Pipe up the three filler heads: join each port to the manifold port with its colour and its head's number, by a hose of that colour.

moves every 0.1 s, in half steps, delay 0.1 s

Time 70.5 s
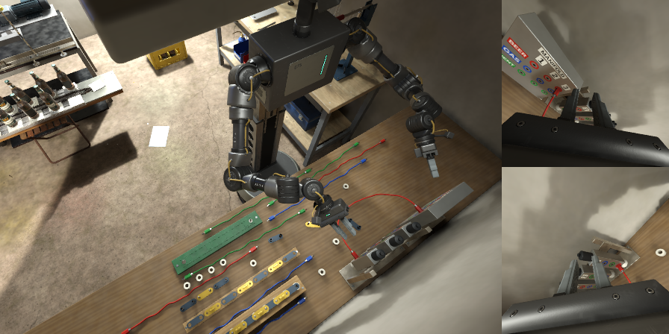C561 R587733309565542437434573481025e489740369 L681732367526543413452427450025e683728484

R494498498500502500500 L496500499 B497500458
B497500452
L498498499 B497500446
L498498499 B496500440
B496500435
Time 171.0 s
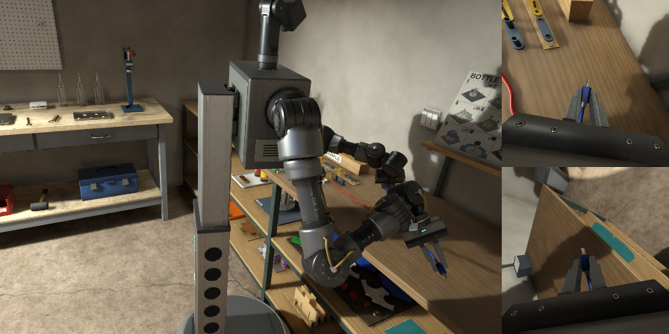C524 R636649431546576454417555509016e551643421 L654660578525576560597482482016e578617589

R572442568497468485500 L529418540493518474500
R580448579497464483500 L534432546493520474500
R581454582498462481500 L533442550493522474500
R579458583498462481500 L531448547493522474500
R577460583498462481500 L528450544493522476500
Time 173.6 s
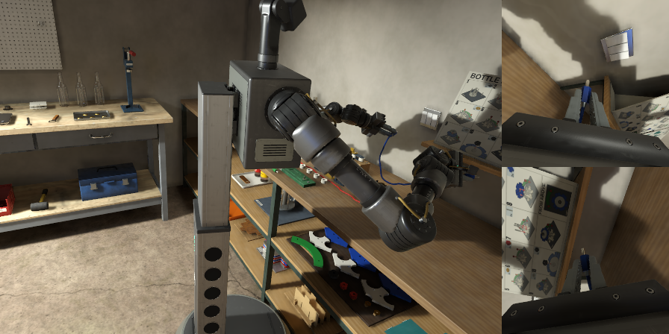C524 R685611502588534534492581442016e597612421 L663611610594534503531419449016e550613649

B495500486
B492500478
B489500470
R497498495 L499496496 B487500463
B485501456
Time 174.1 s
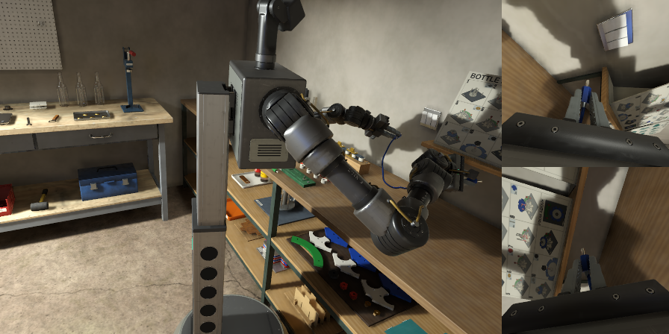C524 R681611491589534529488581443016e588612415 L665611600594534498528419448016e554613646

B482501449
R498498498 L498500498 B480501444
B478501439
B476502432
R498498500 L498498498 B474502427
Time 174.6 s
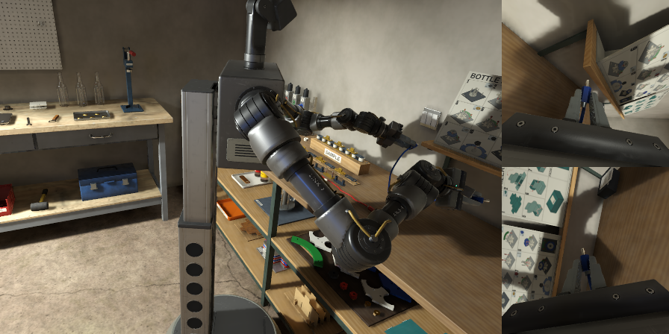C524 R664611457593534513478581446016e558612399 L668611567592534481518419444016e567613632

R496500497 B473502424
R498500498500502500500 B471502421
B470502416
B469503414
B469503412
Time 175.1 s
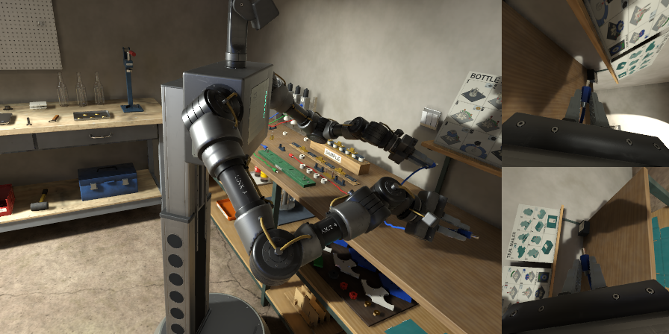C524 R626611412593534486463581454016e508612386 L660611517583534456502419441016e581613607

R498498500 B468503411
B468503413
B468503411
L500498502498502500500 B469503413
B469503414
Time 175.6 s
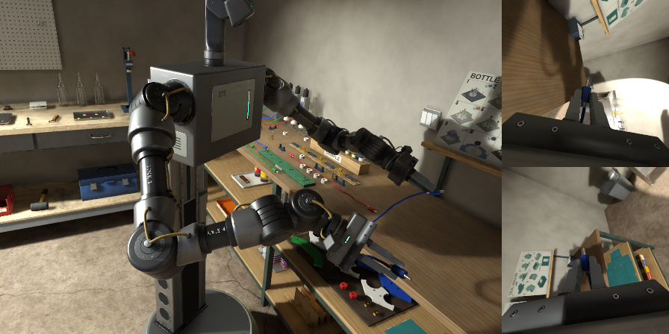C524 R569611377584534457451581468016e450612389 L635611465565534432483419443016e588613576

B470503417
B471503419
B473503423
R502500502 B473502427
Re499496496 L502500502 B475502432
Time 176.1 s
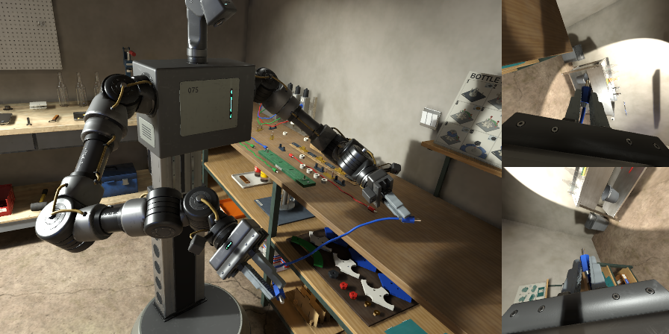C524 R508611361567534434444581484016e398612408 L597611426542533415467419452016e586613546

R504500503 B477502437
B479502440
L502500500 B481502447
B484502454
L502500502 B487501461
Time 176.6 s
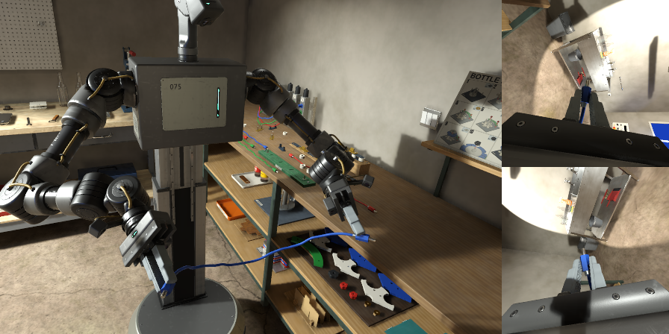C524 R461611362551534421442581497016e364612432 L562611406522533408457419460016e578613526

R504500501 B489501467
L504502501500498500500 B491501474
B494501480
R502498500 L502500502 B497501489
R504500499500498500500 B498501495
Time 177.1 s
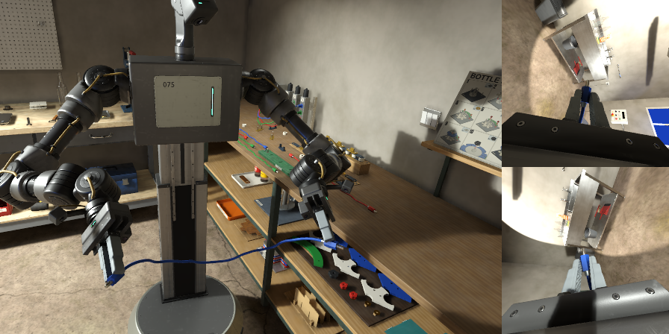C524 R440611367542534416442581503016e350612446 L545611399513533407453419465016e573613516

B495501497
B490501498
B484501500
B477501504
B471501505
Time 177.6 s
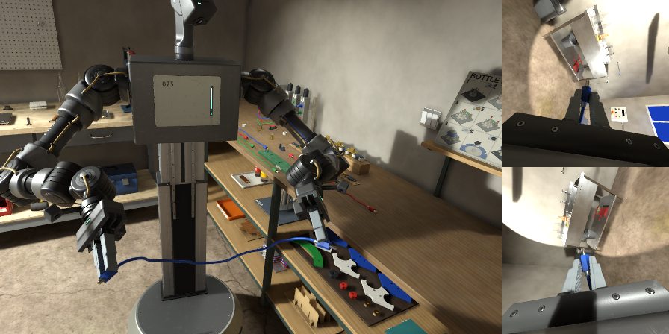C524 R436612370542534416442581504016e347612451 L541612401511534406453419465016e571613518

B466500508
B460500509
B455500509
B450500508
B446499509
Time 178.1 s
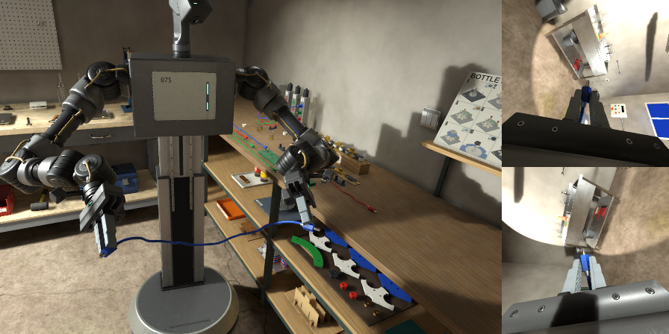C524 R430612387541534415441581504016e341612469 L535612418511533406452419466016e566613535

B441499508
B437499507
B433499505
B430498505
B428498504
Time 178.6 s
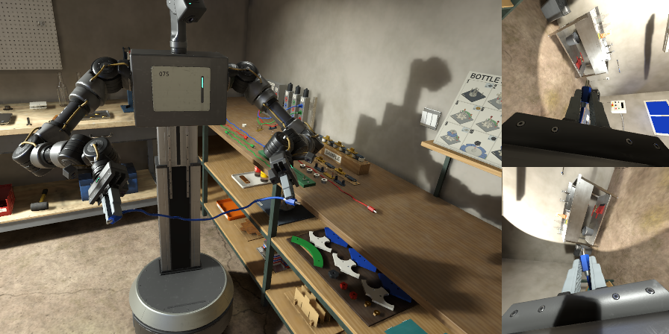C524 R423611417542534416441581504016e333612498 L528611448511533406453419465016e557613565

B426498502
B424498500
B422498500
L500498502 B422499499
B422499497
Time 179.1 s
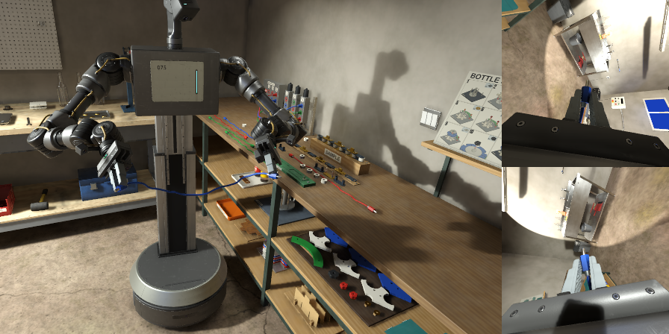C524 R414611454543534416441581503016e324612534 L518611486513533407453419465016e546613603

B422499497
B422499498
B422499498
B425499498
B427499498
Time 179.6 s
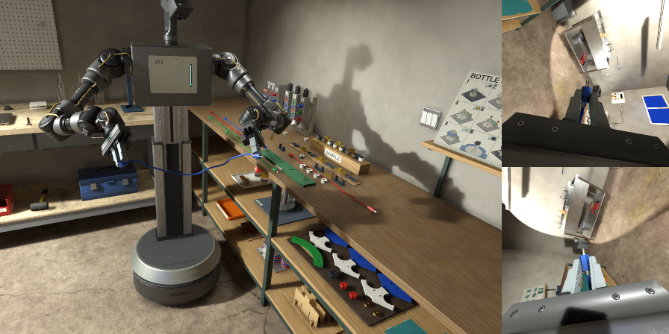C524 R402611492543534416442581503016e312612572 L507611524512533407453419465016e535613641

B429500497
B431500498
B436500499
B440500500
B443500499
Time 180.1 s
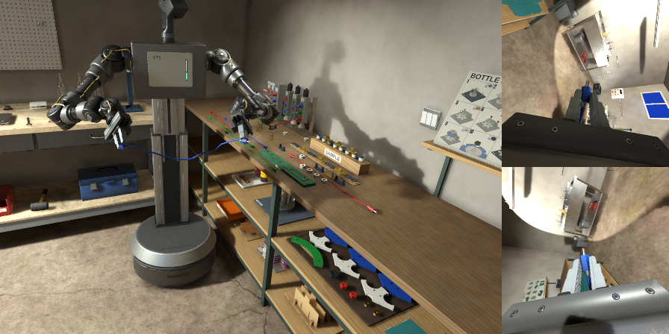C524 R390611526543534416442581503016e301612606 L495611558512533406453419465016e524613675

B448500500
B452500500
B458500500
B464500500
B468500500
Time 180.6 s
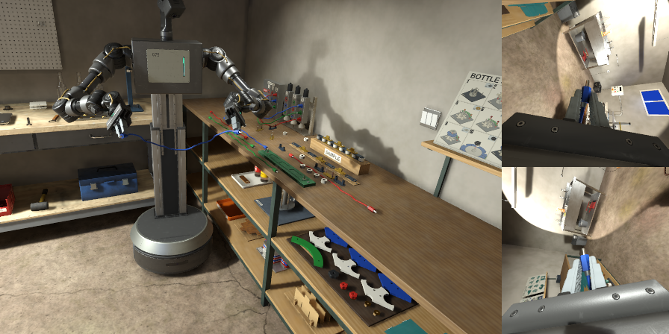C524 R383611551542533416442581503016e293612631 L488611583512533406453419465016e516613700

B474500500
B481500500
B487500501
B493500501
B497500503
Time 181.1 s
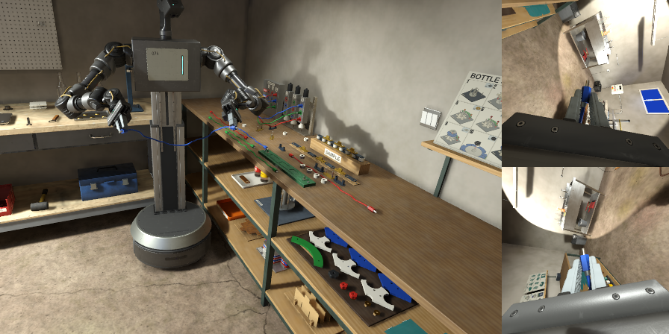C524 R379611563542533416442581503016e289612643 L484611595512533406453419465016e513613711

B500500507
B501500513
B501500520
L502500502 B501500527
R504498503 L504500503 B501500533
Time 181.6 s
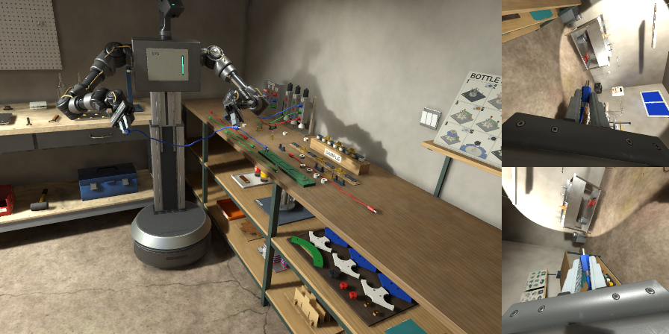C524 R384611563545534417442581501016e292612641 L488611598515533407454419464016e514613716

B501500539
B501500544
R502500500 B501500549
B502500555
L502498502 B502500561
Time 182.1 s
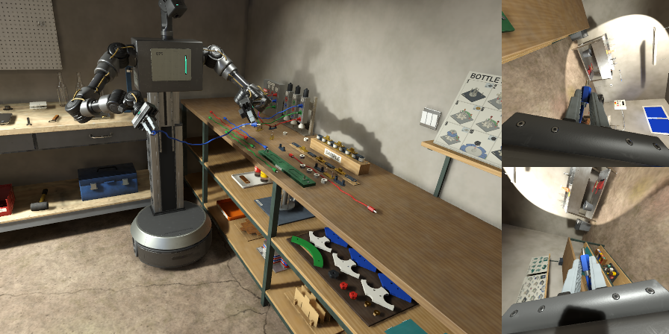C524 R411611565556534424442581493016e309612629 L509611615528533410459419458016e518613735

R502498500 L502500502 B502500566
B502500569
R502498502 B503500573
L500498502 B503500578
B502500581
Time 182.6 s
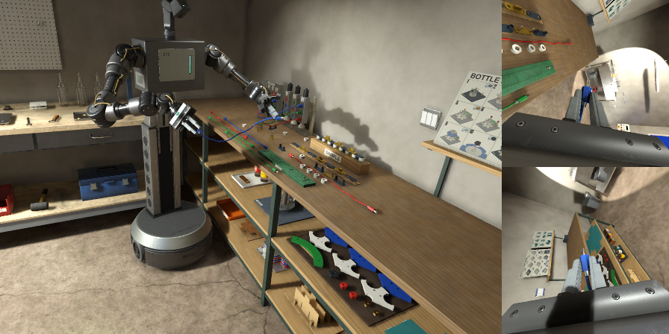C524 R454611577572534439445581480016e340612615 L538611648548533419470419449016e518613767

R502500502 B502500584
B503500586
B503500588
L500500502 B503500590
B503500591
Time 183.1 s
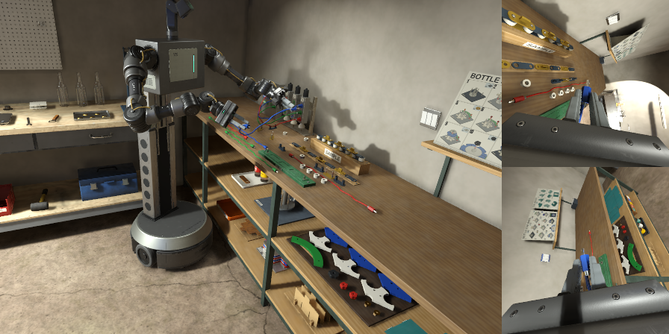C524 R503611606587534463453581464016e383612609 L562611699570533437487419443016e508613807

B503500591
B503500591
B503500590
B503500591
B503500588
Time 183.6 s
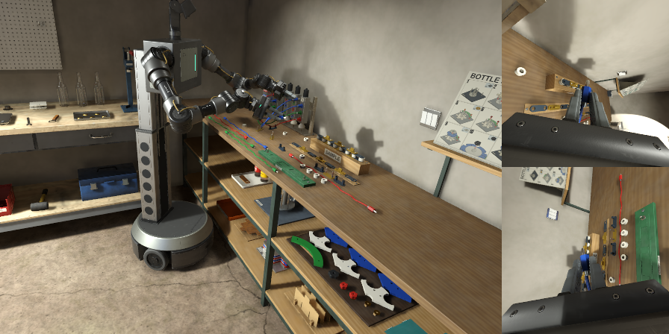C524 R544611652594534493467581451016e429612617 L570611759586533462506419442016e484613844

B503500587
B503500585
B502500582
B502500578
L498498498 B502500573
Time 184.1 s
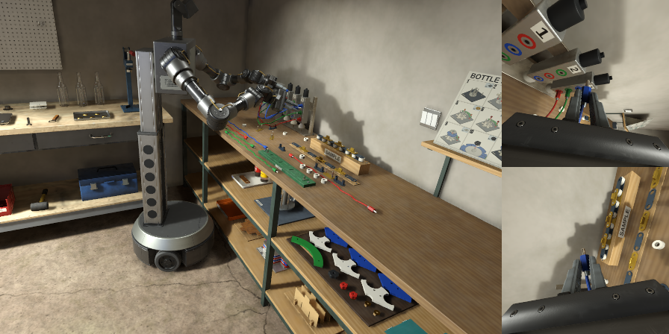C524 R567611705592534521483581444016e468612637 L559611815594533490523419446016e452613870

R498498498 B503500569
B502500565
B502500560
B502500555
R498498498 B502500549
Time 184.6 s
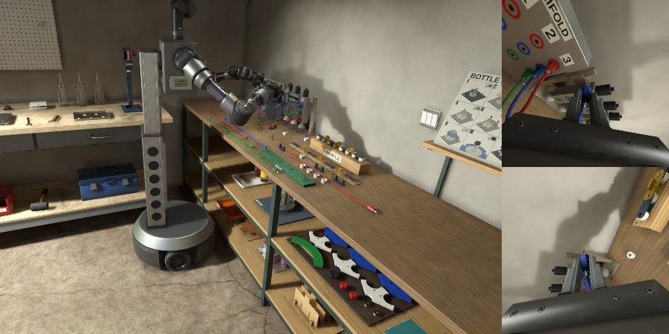C524 R572611751584534543497581441016e493612660 L539611855593533513535419453016e422613883

L500500498 B502500543
R501500496 B501500537
B501500532
L500498498 B501500526
R498500498 L500498498 B501500519
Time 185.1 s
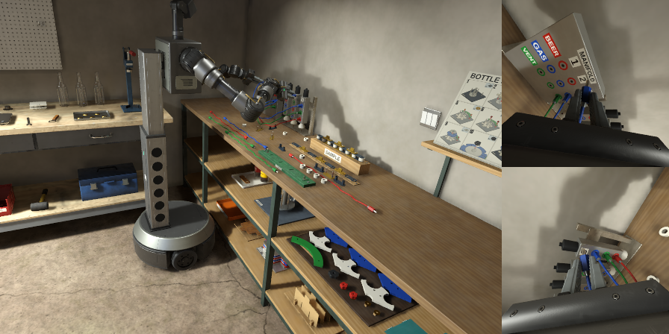C524 R571611779576534555506581442016e505612678 L522611877590533526542419459016e402613887

R498500498 B500500512
R501500496 L503500496
hold
hold
hold
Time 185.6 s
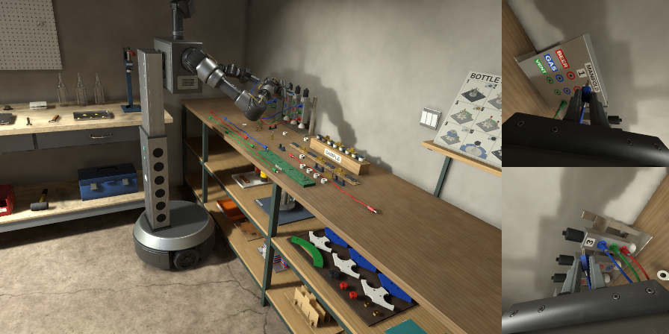C524 R569611786574534558508581442016e508612682 L517611882589533530543419460016e397613888

hold
hold
hold
hold
hold
R492502519486494499500 L507500497503508505500
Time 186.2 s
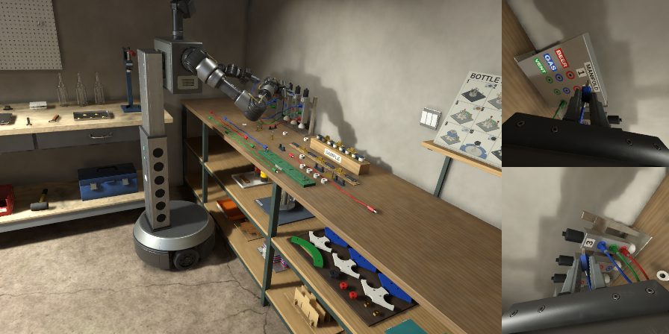C524 R570611786574534558508581442016e508612682 L518611882589533530543419460016e397613888

R484502538472488498500 L511502494506516511500
R479502551462482496500 L515502495507522516500
R479504553460482498500 L515504495507524518500
R479504551460480498500 L515504495509524518500
R480504549461482500500e526458583 L516504491509524518500
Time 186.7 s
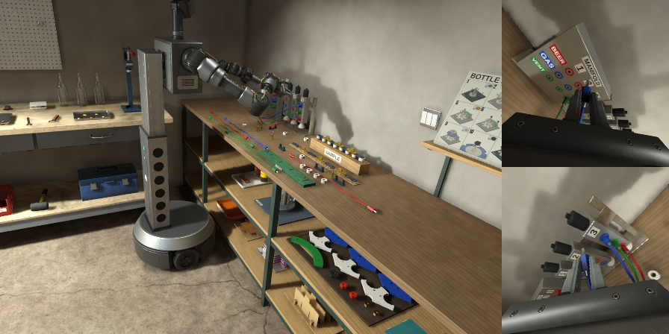C524 R566612795569546556517565426016e512608692 L520612881589540519545425451016e400609889

R483512545461482500500 L514508493507522518500
R483520542459482502500 L516512493506522520500
R486530538458482504500 L515520497504522521500
R491536535460482506500 L517524497504522521500
R496548530460482508500 L515532497501520523500
